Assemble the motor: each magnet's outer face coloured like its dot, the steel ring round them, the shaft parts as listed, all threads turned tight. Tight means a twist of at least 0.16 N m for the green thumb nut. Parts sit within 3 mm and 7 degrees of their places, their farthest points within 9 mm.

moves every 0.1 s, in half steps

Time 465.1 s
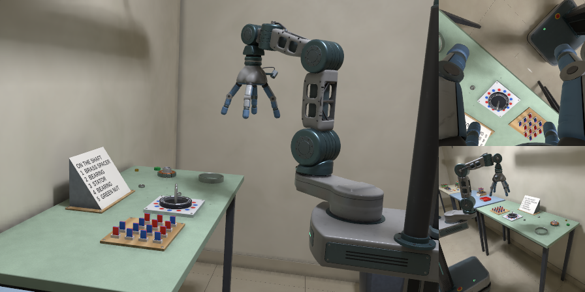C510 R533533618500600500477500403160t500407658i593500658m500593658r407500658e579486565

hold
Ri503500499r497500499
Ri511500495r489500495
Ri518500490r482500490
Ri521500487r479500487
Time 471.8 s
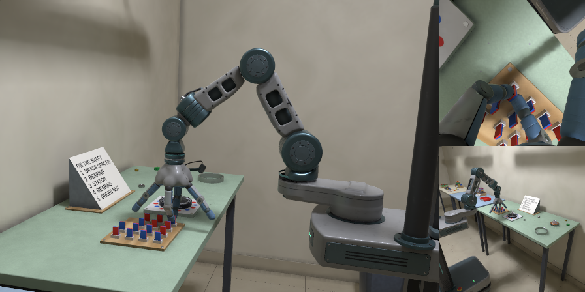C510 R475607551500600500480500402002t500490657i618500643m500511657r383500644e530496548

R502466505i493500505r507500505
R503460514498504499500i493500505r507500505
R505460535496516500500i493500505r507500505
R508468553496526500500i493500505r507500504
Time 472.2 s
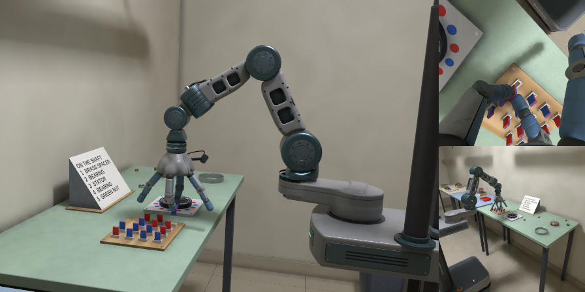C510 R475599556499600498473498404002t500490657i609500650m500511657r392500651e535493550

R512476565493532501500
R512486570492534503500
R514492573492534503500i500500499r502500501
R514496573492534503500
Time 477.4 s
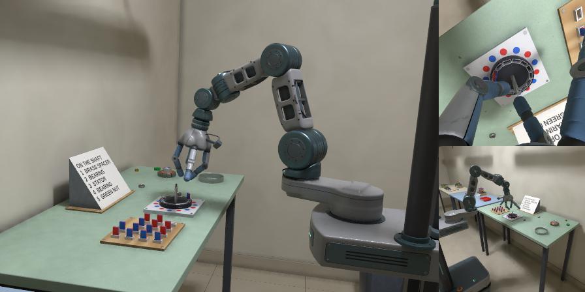C510 R481586599478597500403478498015t500483658i624500638m500517658r376500638e549490566

R485484462500538494500
R485488462500538496500
R486492460500538496500
R486492460498538495500
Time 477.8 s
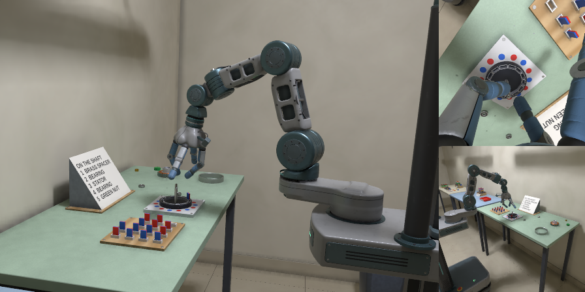C510 R478583592481598504404481522015t500483658i624500638m500517658r376500638e548489558

R484496461498538495500
R484498461498538495500
R484500459498538495500
R486500460498538495500
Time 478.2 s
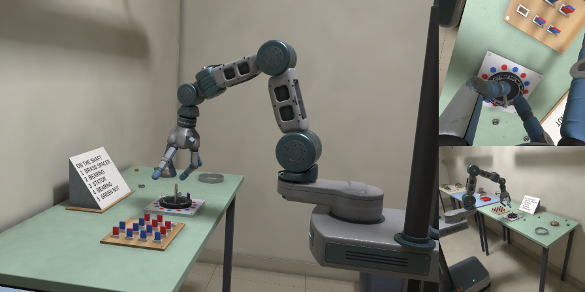C510 R475583583487599507414485549015t500483658i624500638m500517658r376500638e544490552

R486500460497538497500
R485500462497538497500
R484500461497538497500
R484502459497538497500
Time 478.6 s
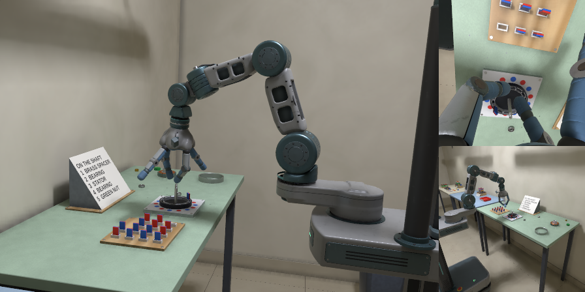C510 R472583574492599508433489573015t500483658i624500638m500517658r376500638e540490547

R486502460497538497500
R485504462497538497500
R485508462496538498500
R485510462496538498500
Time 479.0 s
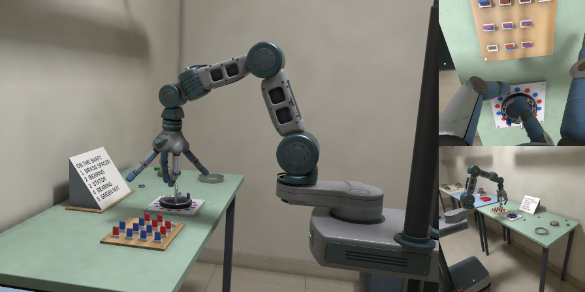C510 R469584566496600508456492589015t500483658i624500638m500517658r376500638e536492542

R487514462494538498500
R488518465494538498500
R489524469496538500500
R488526471496538500500
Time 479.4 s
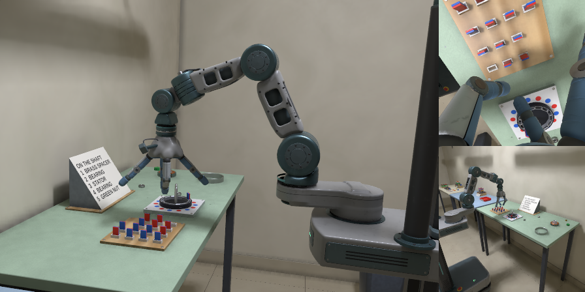C510 R467588558499600505483495598015t500483658i624500638m500517658r376500638e532494539

R491530475496538500500
R491536479496538500500
R494542482496538500500
R495550485495536502500
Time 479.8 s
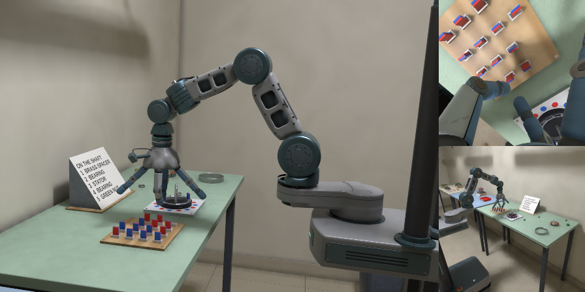C510 R465596554500600502511498599015t500483658i624500638m500517658r376500638e527496538

R497556490496526500500
R499554497497514501500
R500544500
R502530501
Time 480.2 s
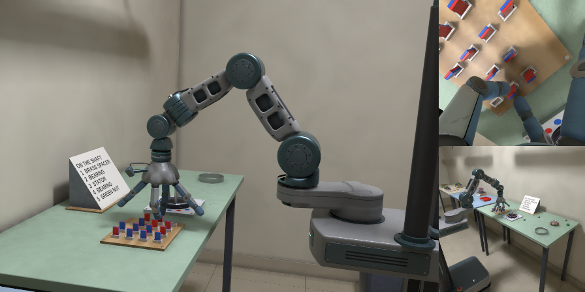C510 R465607553500600500520500598015t500483658i624500638m500517658r376500638e522500539

hold
R500504500
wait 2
Rt500505500m500495500
hold
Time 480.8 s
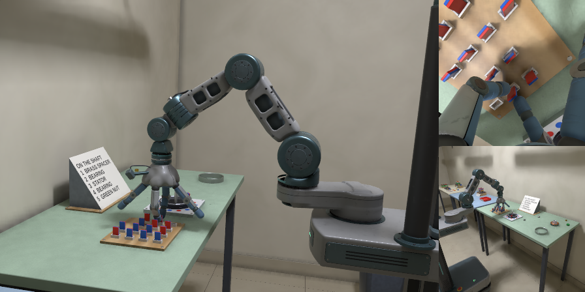C510 R465608553500600500520500598014t500484658i624500638m500517658r376500638e522500539

Rt500506500m500495500
Rt500506500m500494500
Rt500506500m500494500
Rt500502498m500496497
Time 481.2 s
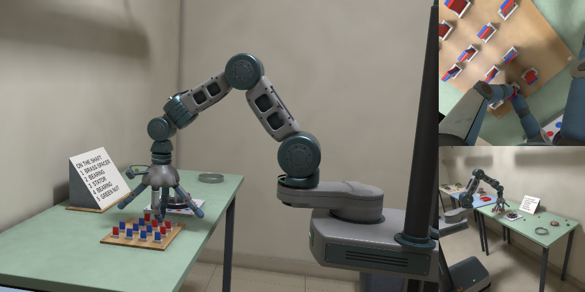C510 R465608553500600500520500598003t500490659i624500638m500512659r376500638e522500539

Rt500505496i497500503m500491494r503500503
Ri493500506r507500506
R500494500t500507497i493500506m500490495r507500506
R500484500i493500505m500491496r507500505
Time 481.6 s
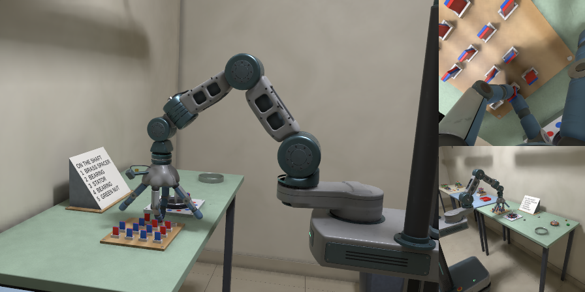C510 R465608553500600500520500598002t500490658i618500643m500511657r382500643e522500539

R499470502i493500505r507500505
R501456503500502500500t500506497i493500505r507500505
R504442512498506499500i493500505m500490495r507500505
R508430527496510500500i493500505r507500505
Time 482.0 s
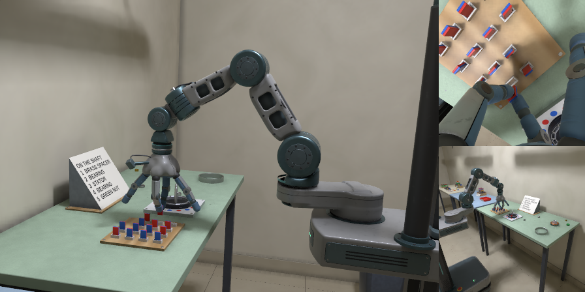C510 R465599554500600500522500598002t500491658i610500649m500511658r390500649e526497539

R512430550493514501500
R520442573490518503500
R524462590490520503500i501500499r500500499
R528480600490520503500
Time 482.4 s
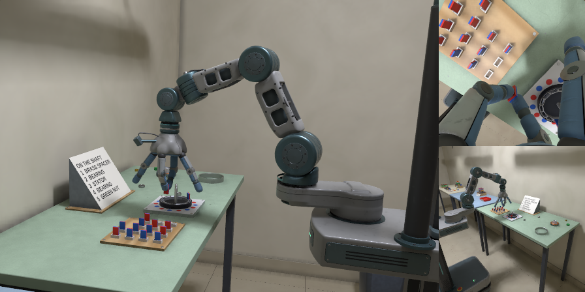C510 R469587568498600494533506594002t500491658i606500652m500511658r394500652e532494547

R527492602490520503500i501500499r500500499
R529498605490520503500i498500501r504500502
R529502605491520505500
R530506605491520505500i497500502
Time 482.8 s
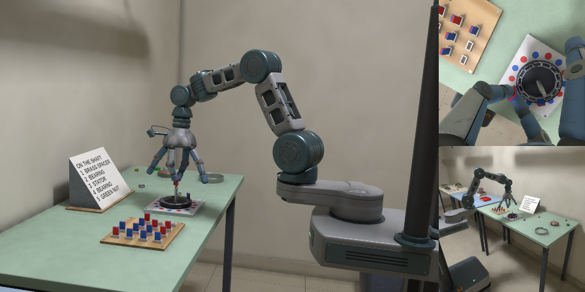C510 R474586589494599488546513588002t500491658i606500652m500511658r397500653e534496561

R528514600491520505500
R527528593493520506500
R521542576494516504500
R514554551497512503500
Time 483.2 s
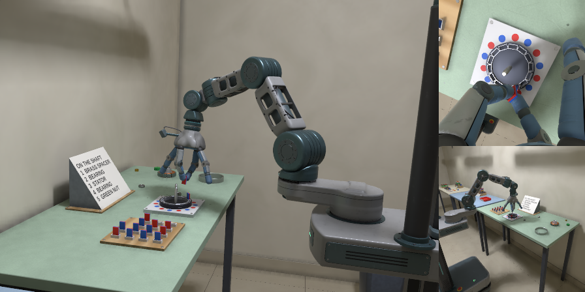C510 R479591608489598484557519580002t500491658i604500653m500511658r398500653e536501575

R506556526498506504500
R503544510
R501526503
R500512500
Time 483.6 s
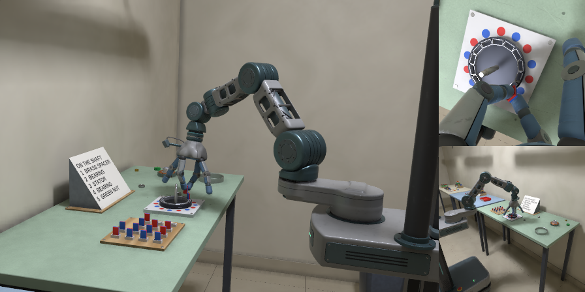C510 R480600612487598483559521578002t500491658i604500653m500511658r398500653e535504580

hold
hold
hold
R501506498
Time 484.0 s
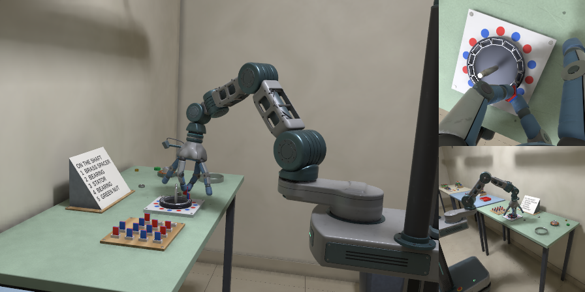C510 R480601612487598484559521578002t500491658i604500653m500511658r398500653e534504580

R501514498
R500516500
R500512500497502501500
R499508497495500502500
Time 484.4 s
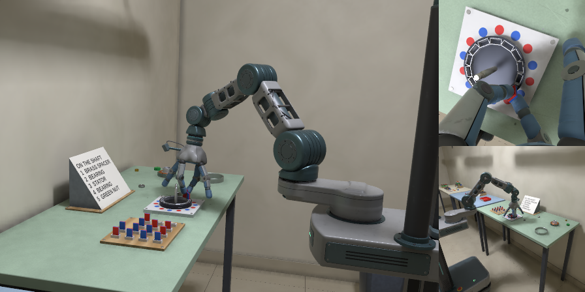C510 R480604612487598483559521578002t500491658i604500653m500511658r398500653e534505580

R499506497494500504500
R497506497493500506500
R497506497493500506500
hold
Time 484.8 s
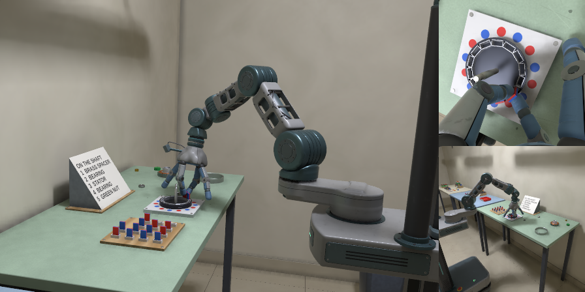C510 R480605611484597479558526577002t500491658i604500653m500511658r398500653e534506583

hold
R499500497
hold
hold
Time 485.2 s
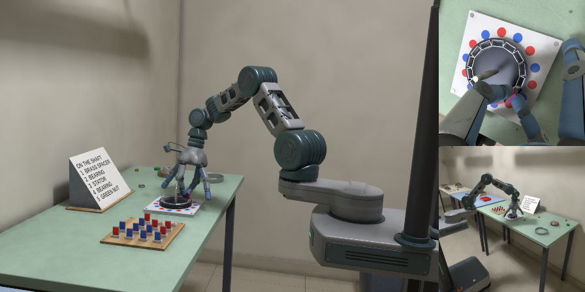C510 R480605611483596478558527577002t500491658i604500653m500511658r398500653e535506583

Rt500503499m500495498
Rt500501500m500501500
Rt500498500m500502500
Rt500496499m500504500
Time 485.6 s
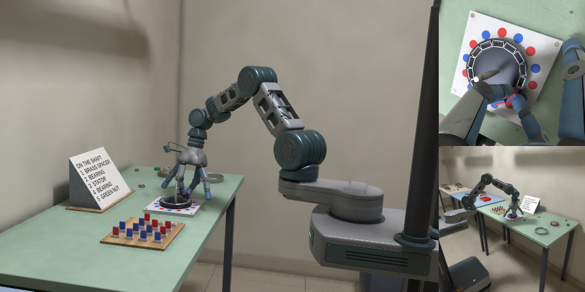C510 R479605611483596478558528577005t500489659i604500653m500513658r398500653e534506583

Rt500493499i506500496m500506499r494500497
Ri512500492m500504499r487500492
Rt500497500i513500491m500501500r484500489
Ri513500490r486500490
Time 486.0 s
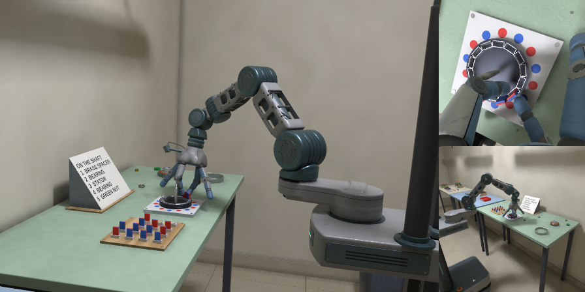C510 R479605611483596478558528577015t500483658i613500647m500517657r387500647e534506583

R500492500t500501500i510500492r490500492
R500478500r494500495
R499456497
R498434495501498498500i502500498
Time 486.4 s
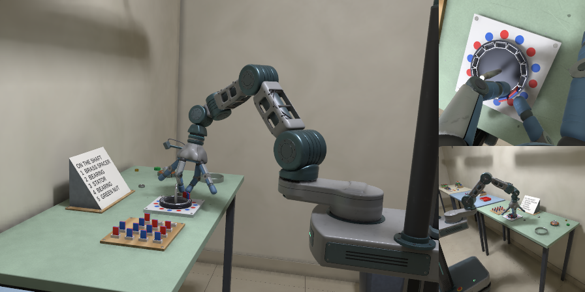C510 R479601611483596478558528577014t500484658i623500639m500517658r377500639e536505582

R492418482503494497500i501500499r499500499
R486414466506488496500
R476424443507486494500
R466442424507484494500
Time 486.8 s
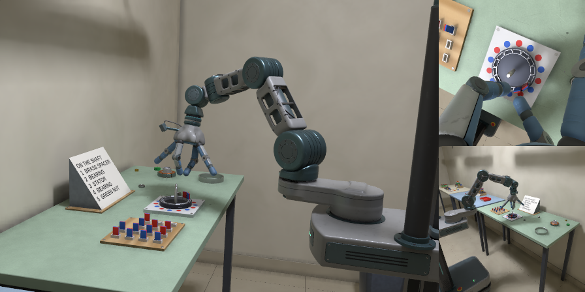C510 R477584604487597481553523581014t500484658i624500638m500517658r376500639e537499574

R461464411507484494500
R460482403509484495500
R459494399509484495500
R458498396509484495500
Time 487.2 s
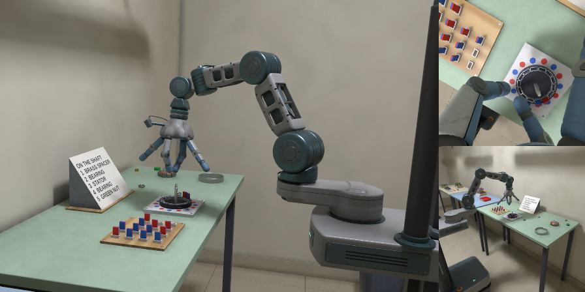C510 R469579584493599486544516588014t500484658i624500638m500516658r376500638e534496560

R457500398509484495500
R457502400508484497500
R458508401510484497500
R460516402510484497500
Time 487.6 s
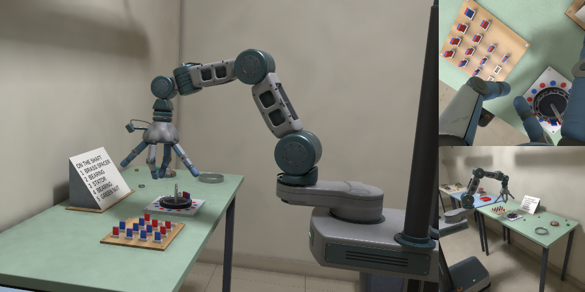C510 R460579563497600491534509594014t500484658i624500638m500516658r376500638e528496548

R464534409510484497500
R466558424510486497500
R475578444510486497500
R485588463507488499500
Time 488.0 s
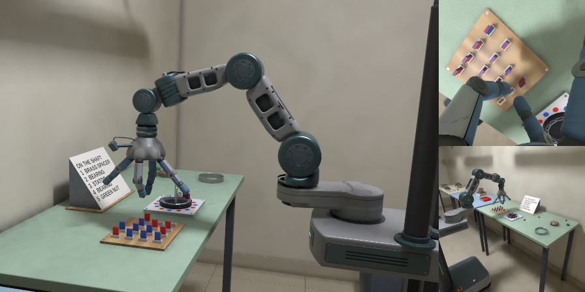C510 R454588548499600497525503597014t500484658i624500638m500516658r376500638e521500537

R493584480504492500500
R499568493
R499550497502498501500
R500532500
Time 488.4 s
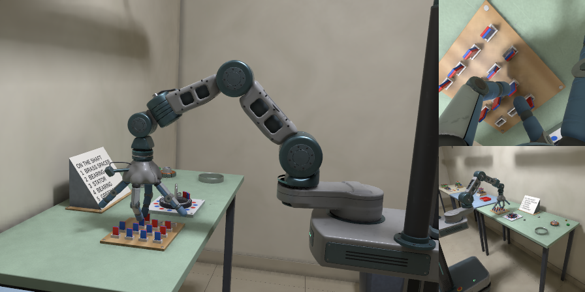C510 R453604544501600500520500598014t500484658i624500638m500516658r376500638e515505536

R500520500
hold
hold
hold
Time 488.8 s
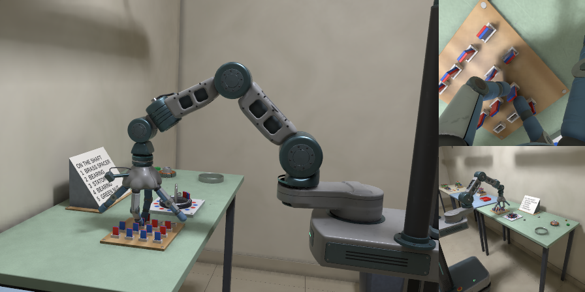C510 R453608544500600500520500598014t500484658i624500638m500516658r376500638e514506536

Rt500505500m500494500
hold
Rt500506500m500494500
Rt500506500m500494500
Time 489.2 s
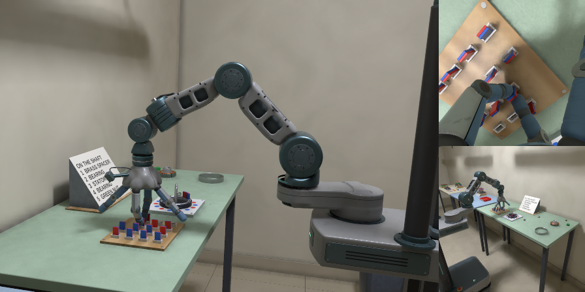C510 R453608544500600500520500598004t500488658i624500638m500512658r376500638e514506536

Rt500502499m500497498
Rt500504497i497500503m500492495r501500501
Ri493500506m500490494r505500505
Rt500506497m500490495r507500506
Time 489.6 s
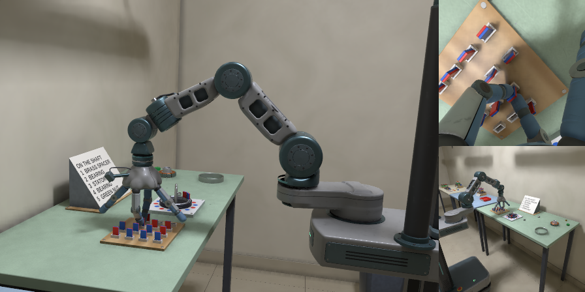C510 R453608544500600500520500598002t500490658i620500642m500510658r379500641e514506536

R500494500i493500505r507500506
R500484500i493500505r506500505
R500468500i493500505r506500504
R501452503i493500505r504500503
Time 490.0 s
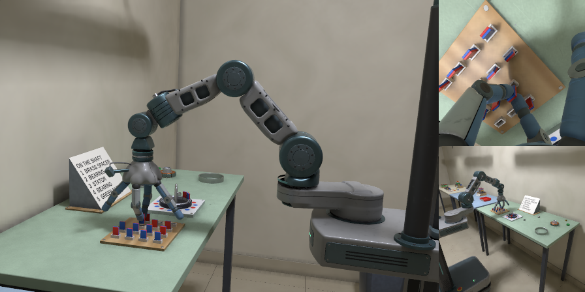C510 R453603544500600500520500598002t500490658i612500648m500510658r387500647e516505535

R504436512497500501500i493500505r503500502
R508420527496500500500i493500504r505500503
R516420550493500501500
R524436573491500501500
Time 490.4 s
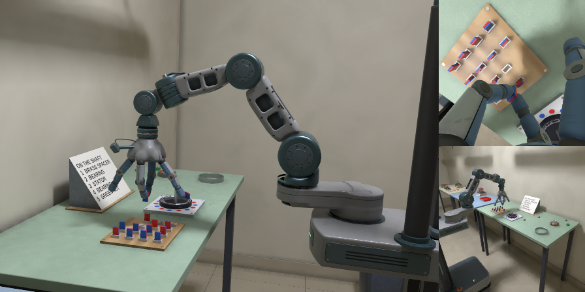C510 R455588552499600497520503598002t500490658i604500652m500510658r392500650e522500539

R529458592491500501500i498500501r504500502
R532476602491500501500r504500502
R533490604493500501500r505500502
R534498607493500501500
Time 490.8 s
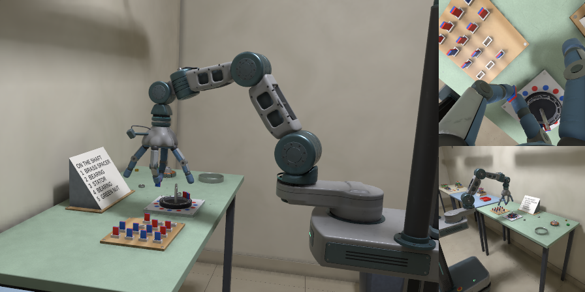C510 R461583570498600492520508598002t500490658i603500653m500510658r396500652e527498551

R534502607491500501500
R536502608491502501500
R537502606491502501500
R535506605492500503500
